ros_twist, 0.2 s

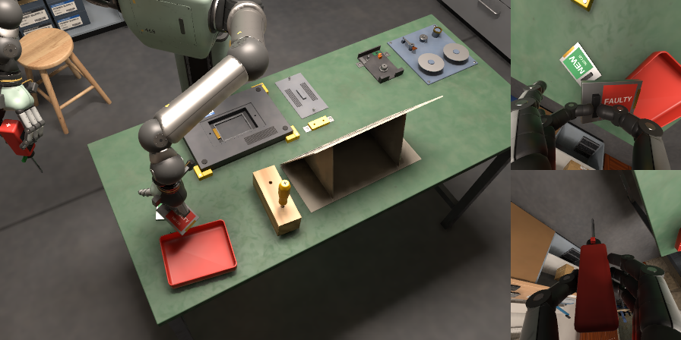R 639 -197 257, 52 8 -85, -16 99 0, 36, tips 0 -28 144, 23 25 146, 0 26 146, -23 23 146. L 644 208 123, -6 -16 -99, 35 92 -17, 3, tips 0 10 129, 23 -79 145, 0 -10 130, -23 -86 142. Base. Camera 1109 581 1183, -51 -15 -85, -29 96 1

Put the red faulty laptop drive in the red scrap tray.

right_twist: {linear: {x: 0.000, y: 0.000, z: 0.000}, angular: {x: 0.00, y: 0.00, z: 0.00}}
right_gripper: {position: 0.021}
right_thumb: {thumb_x: 0.000, thumb_y: 0.000, thumb_z: 0.000}
right_index: {index_x: 0.000, index_y: 0.000, index_z: 0.000}
right_middle: {middle_x: 0.000, middle_y: 0.000, middle_z: 0.000}
right_ring: {ring_x: 0.000, ring_y: 0.000, ring_z: 0.000}
left_twist: {linear: {x: 0.085, y: 0.104, z: 0.009}, angular: {x: -0.01, y: 0.02, z: 1.17}}
left_gripper: {position: 0.000}
left_thumb: {thumb_x: 0.000, thumb_y: 0.000, thumb_z: 0.000}
left_index: {index_x: 0.000, index_y: 0.000, index_z: 0.000}
left_middle: {middle_x: 0.000, middle_y: 0.000, middle_z: 0.000}
left_ring: {ring_x: 0.000, ring_y: 0.000, ring_z: 0.000}
cmd_vel: {linear: {x: 0.000, y: 0.000}, angular: {z: 0.00}}
